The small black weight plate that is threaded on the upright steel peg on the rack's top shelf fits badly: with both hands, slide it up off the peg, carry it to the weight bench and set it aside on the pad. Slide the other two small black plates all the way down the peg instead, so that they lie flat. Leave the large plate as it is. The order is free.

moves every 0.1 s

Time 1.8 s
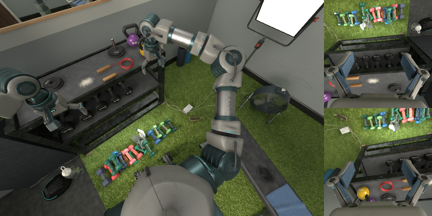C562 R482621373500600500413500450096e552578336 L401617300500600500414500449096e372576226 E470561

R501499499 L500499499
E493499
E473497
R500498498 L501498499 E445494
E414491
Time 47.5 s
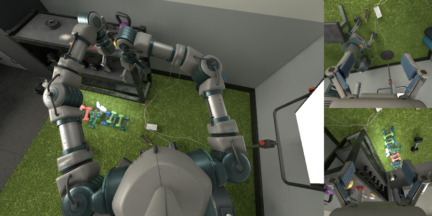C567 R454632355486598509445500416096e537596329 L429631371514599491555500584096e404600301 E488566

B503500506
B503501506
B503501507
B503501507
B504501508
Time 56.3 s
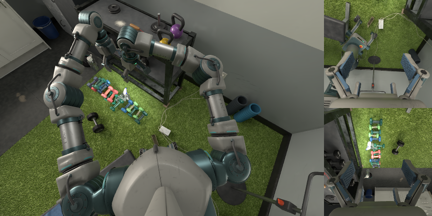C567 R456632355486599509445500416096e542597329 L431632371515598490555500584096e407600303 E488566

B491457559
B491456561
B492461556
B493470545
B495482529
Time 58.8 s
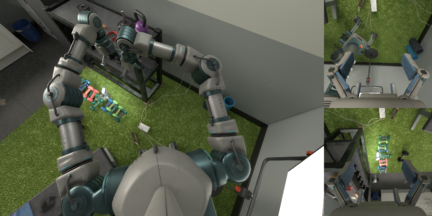C567 R453632355485598509445500416096e536596329 L429631371514599491555500584096e403600301 E488566

B500500500
B504498493
B511494479
B520489464
B527484450
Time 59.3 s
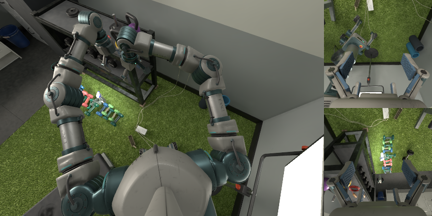C567 R455632356486599510445501416096e537597330 L430632372515598491555499584096e405600299 E488566

B532480439
B535478433
B536479432
B534481436
R499498497 L499498496 B530484444
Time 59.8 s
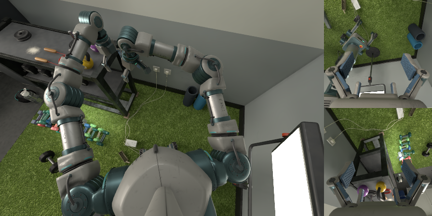C567 R454632355485598509445499416096e535597328 L430632371514599490555501583096e402600296 E488566

B523488457
B514493472
B506498487
B506504487
B513512474
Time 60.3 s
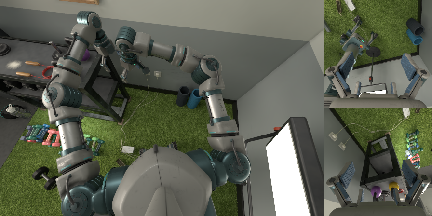C567 R452631355485598510445500416096e534596330 L428631371514599491555500584096e400600300 E488566

B522519458
B529524445
B534528437
B535529434
B533527437
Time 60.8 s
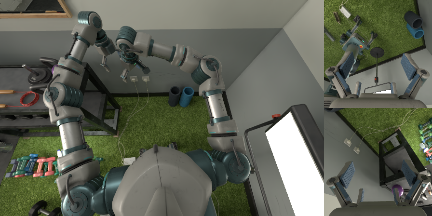C567 R454632355486599509445500416096e537597329 L429632371515598490555500584096e404600297 E488566

B529523446
B522518459
B513511475
hold
hold
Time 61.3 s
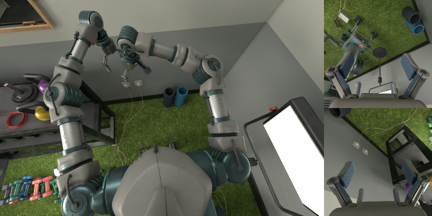C567 R455632355486599509445500416096e540597329 L431632371514598490555500584096e406600301 E488566

hold
hold
hold
hold
hold
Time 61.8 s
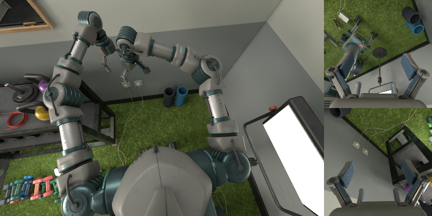C567 R454632355486599509445500416096e537597329 L429632371514599491555500584096e403600301 E488566

hold
hold
hold
B500501500
B500506500
B500513499
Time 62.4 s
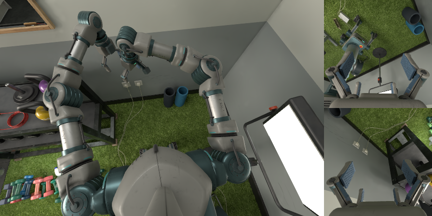C567 R453632355485598509445500416096e536596329 L429631371514599491555500584096e402600301 E488566

B500521498
B500529498
B499537497
B499543497
B499549496
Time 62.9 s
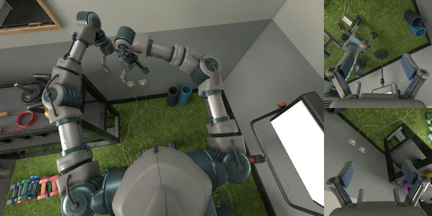C567 R452632355485598509445500416096e533596329 L427631371514599490555500584096e400600300 E488566

B500554496
B500559496
B499563495
B499566495
B499568495
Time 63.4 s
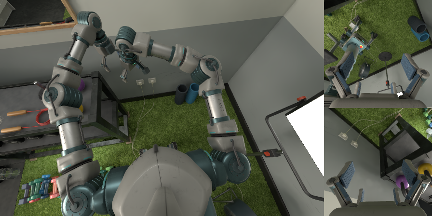C567 R453632355485598509445500416096e531596328 L428632371514599490555500584096e398600299 E488566

B500571495
L500499498 B500572495
B499571495
B499570495
B499568495
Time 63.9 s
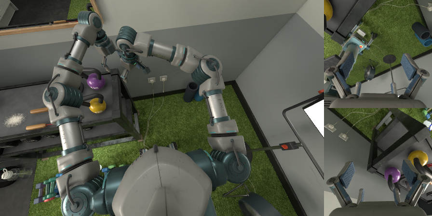C567 R454632355486599509445500416096e537597329 L429632371514598491555500584096e403600301 E488566

B499566495
B499562495
B500558495
B500553496
B500547497
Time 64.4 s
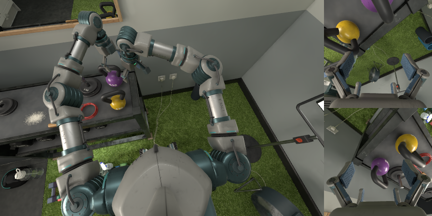C567 R454632355486599510445500416096e538597330 L430632371515598491555500584096e405600301 E488566

B499541497
B499534498
B500526498
B500518499
B500511499
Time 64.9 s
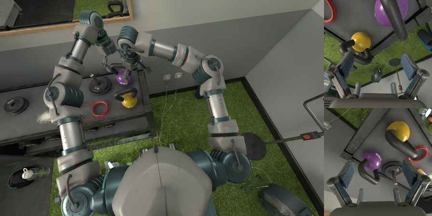C567 R456632356486599510445500417096e541597330 L431632371515598491555500584096e407600302 E488566

B500506500
B502510501
B505521503
B508536505
B510548507
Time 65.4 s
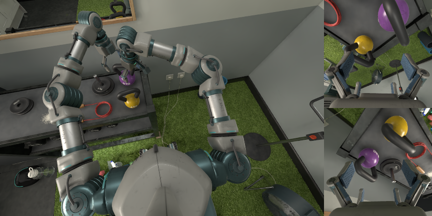C567 R452631355484598509445499416096e531596329 L427631371513599490555501584096e397600300 E488566

B511556509
B512560510
B513560509
B512556509
B511549508
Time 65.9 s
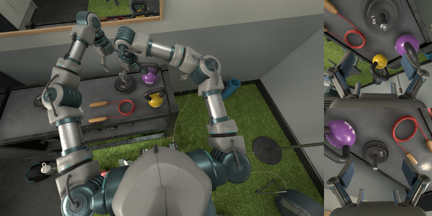C567 R454632355486599510445501416096e538596329 L429632371515598491555499584096e404600301 E488566

B509540507
B507530506
B504517503
hold
hold
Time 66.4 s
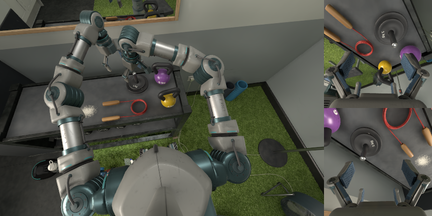C567 R457632356486599510445500417096e543597330 L432632371515598491555500584096e409600302 E488566

hold
hold
hold
hold
hold
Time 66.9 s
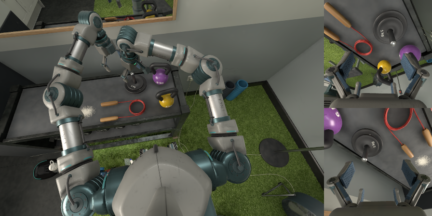C567 R454632355485598509445500416096e536597329 L429631371514599491555500584096e403600301 E488566

hold
hold
hold
L502498498 B502499497
B506496489
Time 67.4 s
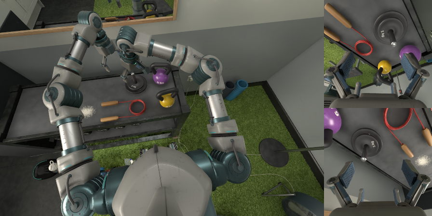C567 R454632355486598510445500416096e537597330 L429631371514599491555500584096e403600301 E488566

L501499499 B509493483
B507494486
hold
hold
hold
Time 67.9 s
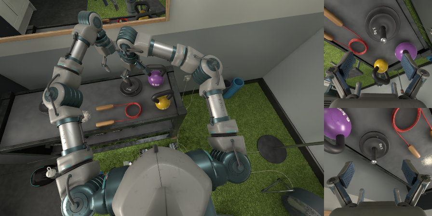C567 R453632355485598509445499416096e536596329 L428631371514599490555500584096e401600300 E488566

hold
hold
hold
hold
R502498498
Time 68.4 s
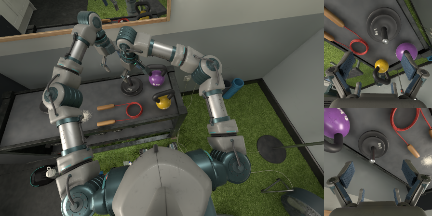C567 R454632355486599509445500416096e537597329 L429632371515598491555500584096e403600301 E488566

hold
hold
R501507501 L500507501
R500517504 L500518503
R499533508 L499534507
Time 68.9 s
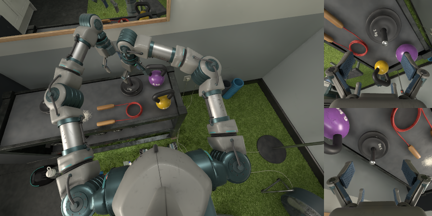C567 R453636356486598510445500416096e537599330 L428635372514598490555500584096e403602301 E488566

R498545511 L497546511
R497553513 L496554513
R497555513 L496555513
R498552509 L498552509
R499546505 L499546505
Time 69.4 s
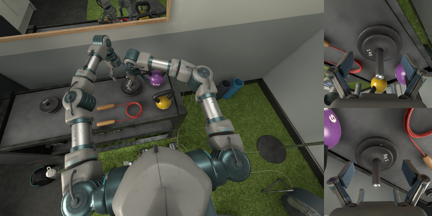C567 R451664362486599509445500416096e535613331 L426664379515598490555501584096e409616304 E488566

R500533502 L500534501
R501520500 L501520499
R501508499 L501508498
hold
L501498497
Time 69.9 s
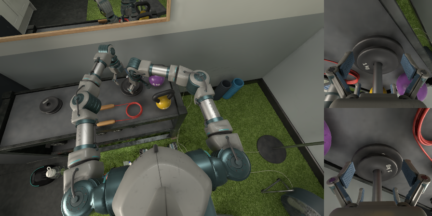C567 R451675363486599509445500416096e535619331 L426675380515598490555500584096e411622305 E488566

hold
R501499499500500500482 L501499497500500500482
R502504500 L501503498
R502510501 L501507498
R502515502 L501512498
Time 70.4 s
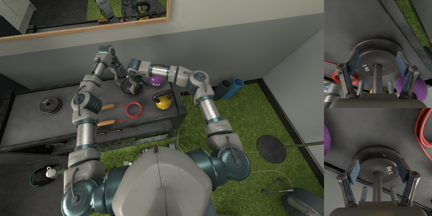C567 R451677364486599509445500416078e534620331 L426677380515598490555500584078e411622305 E488566

R501516501 L500513498
R501513500 L501510498
R500508500501500501500 L503506497
R498503501 L505502495
R496500502 L506500493e497499499
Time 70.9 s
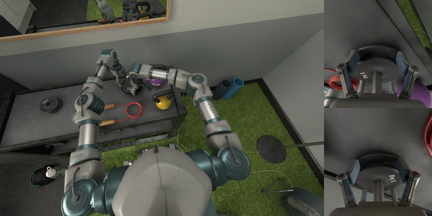C567 R451684365485598510445500416078e534624330 L426682380515598490555500584078e412625305 E488566

R494499503500500500500 L507499492
R494499503 L507499492
R495499504 L508499493
hold
hold
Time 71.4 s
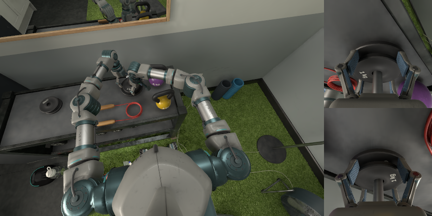C567 R450684365487599508446500416080e531624330 L426682380513599492554500584080e409625304 E488566

R495496503 L509496494
R495492503 L508493494
R495483503 L508483494
R496472502 L509473493
R496461502 L509463493
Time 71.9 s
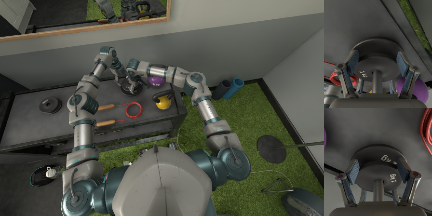C567 R450678365487599508446500416080e531621330 L427675379513599492554500584080e408622303 E488566

R496456502 L509459493
R496453502 L509456494
R496454502 L509457494
R496456502 L509458494
R496459502 L509462493
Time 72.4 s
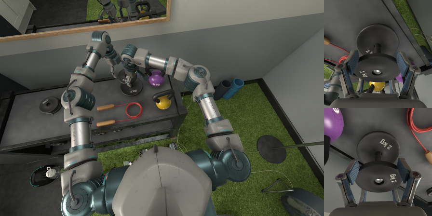C567 R450657365487599508446500416080e531610330 L427655379513599492554500584080e409612304 E488566

R496468502 L509471493
R496477502 L509480493
R497486502 L510489494
L510494494
hold
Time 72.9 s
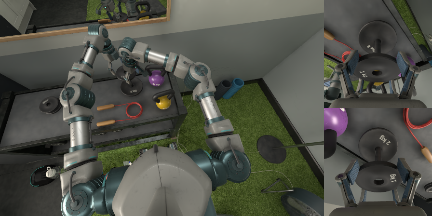C567 R450651365487599508446500416080e530606329 L427649379513599492554500584080e411608304 E488566

hold
R497490498 L510492489
R498484493 L510486485
R499476485 L512478477e485493495
R501470478 L514473470
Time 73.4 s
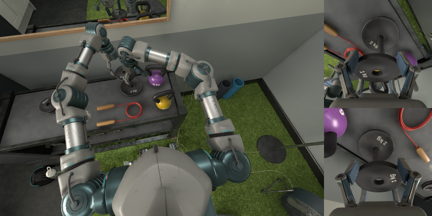C567 R451645360487599508446500416080e532604329 L428643374513599492554500584080e405607301 E488566

R506470471 L518473463
R511474467 L523476459e476494487
R516480464 L528481456e479491488
R519484462 L532485454e482495488
R519486463 L532488454e486499491
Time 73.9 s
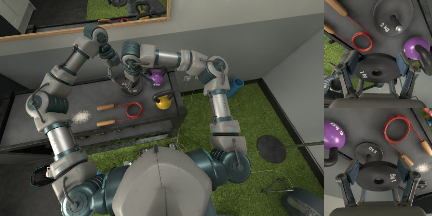C567 R460636340487599509445501416080e544599330 L437635354512599493553500585080e390603294 E488566

R517488466 L529489457e489500493
R511491476 L524491467
R505493487 L518493478
R501494495 L513495487
L510496492
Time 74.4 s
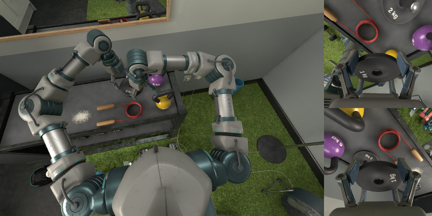C567 R465634330487599509445500416080e550597330 L442633344513599492553500585080e385602291 E488566

hold
hold
B500497499
B498488498
B495474496
B492461493
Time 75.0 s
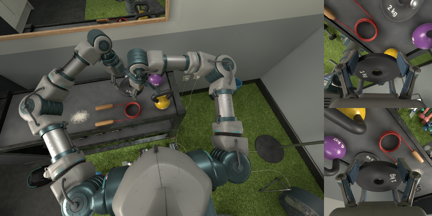C567 R468634330488599508445501416080e556597331 L445633344514599492553500585080e391602291 E488566

B490450491
B488443489
L515495495499502499500 B488440489
L510496494 B488441489
B488444489
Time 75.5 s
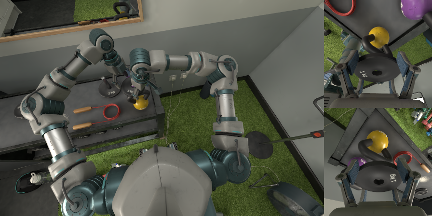C567 R467634330487599508446499416080e552597330 L444632344512599491553501585080e387602292 E488566

B489451490
B491460492
B494471494
B497483496
B499491500
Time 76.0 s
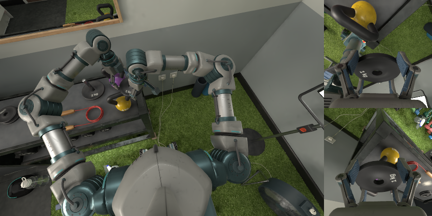C567 R463634330486599508446499416080e545597330 L440632344512599491553501585080e380602290 E488566

B499488506
B499475512
B500460519
B500448524
L524495498 B499440527
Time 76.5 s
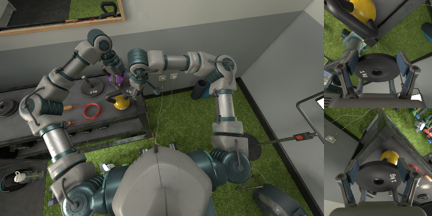C567 R469634331488599509445501416080e557597332 L446633345514599492553499585080e392602293 E488566

B499438529
B500440529
B500447527
B500456523
B499466517
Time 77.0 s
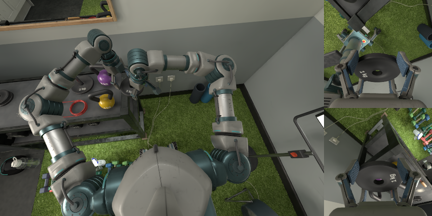C567 R464634330486599508446499416080e547597330 L441632344512599491553501585080e382602290 E488566

B499478511
B500491506
B500497507
B498497517
B496494530
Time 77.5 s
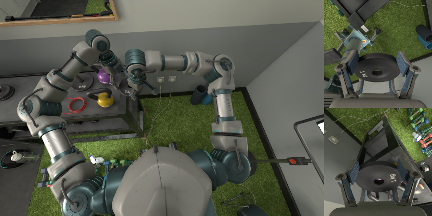C567 R464634330487599508445500416080e548597330 L441633344513599491553500585080e383602289 E488566

B495491541
R500494502 B494488551
B492487560
B491486568
B491486573
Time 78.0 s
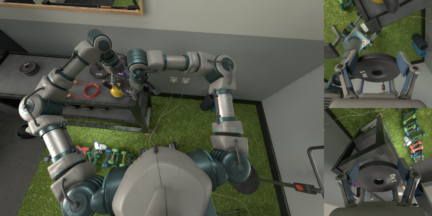C567 R466634330487599508445500416080e549597331 L443633344513599491553500585080e385602287 E488566

B492486576
B492486577
B491485577
B491485574
B492486570
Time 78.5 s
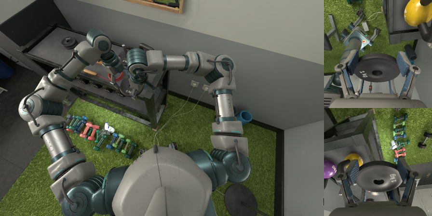C567 R466634330488599508445500416080e551597330 L443633344513599491553500585080e386602291 E488566

B493487563
B493489555
B494491545
B496494534
B497496523
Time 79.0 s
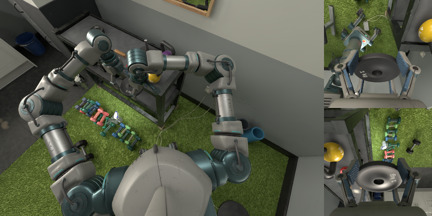C567 R465634330487599508445500416080e550597331 L442633344513599492553500585080e385602291 E488566

B499498511
hold
hold
hold
hold
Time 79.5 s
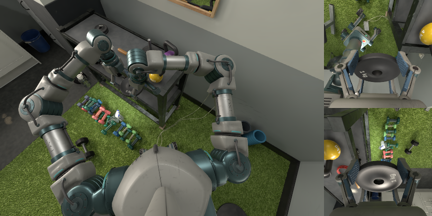C567 R465634330487599508445500416080e550597330 L442633344513599491553500585080e385602291 E488566

hold
B500500504
B502500513
B503500524
B505500534
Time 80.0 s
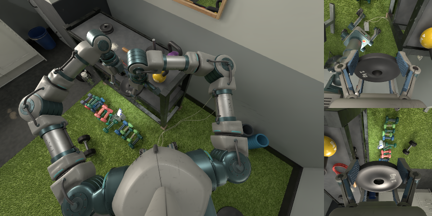C567 R465634330487599508445500416080e551597329 L442633344513599491553500585080e386602292 E488566

B506500543
B507499553
B508499561
B509500567
B509500572
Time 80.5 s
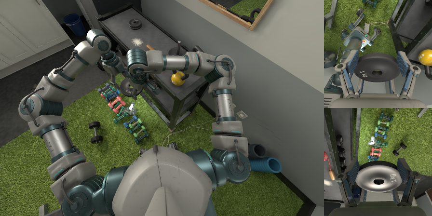C567 R465634330487599508445500416080e549597330 L442633344513599491553500585080e385602291 E488566

B510500576
B511500579
B511500580
B510500579
B510500576
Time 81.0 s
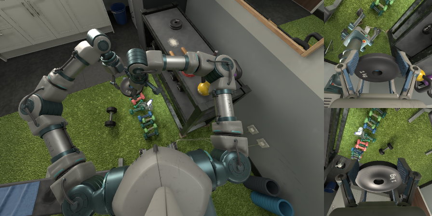C567 R465634330487599508445500416080e553597328 L442633344513599491553500585080e387602293 E488566

B510499573
B509499568
B508500561
B507500553
B506500544
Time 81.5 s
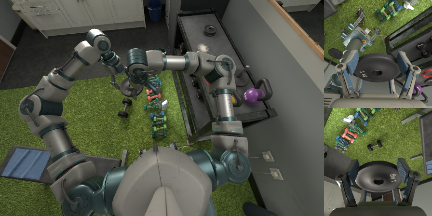C567 R465634330488599508445500416080e552597329 L442633344513599491553500585080e387602292 E488566

B504500535
B503500525
B502499513
hold
hold
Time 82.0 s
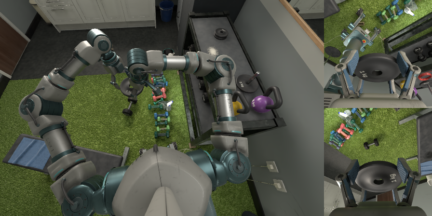C567 R466634330487599508445500416080e551597330 L443633344513599491553500585080e386602291 E488566

hold
hold
hold
hold
B500501505
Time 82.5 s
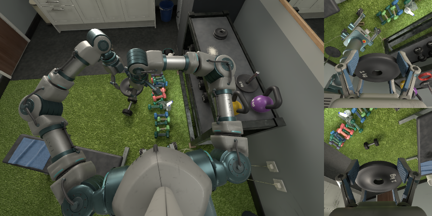C567 R465634330487599508445500416080e550597330 L442633344513599491553500585080e385602291 E488566

B500503514
B499506524
B498509534
B498511544
B498513554
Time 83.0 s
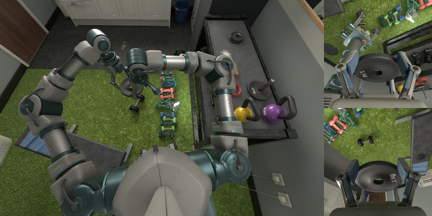C567 R465634330487599508445500416080e551597329 L442633344513599491553501585080e386602293 E488566

B497515562
B497517567
B497518572
B496519577
B496519580
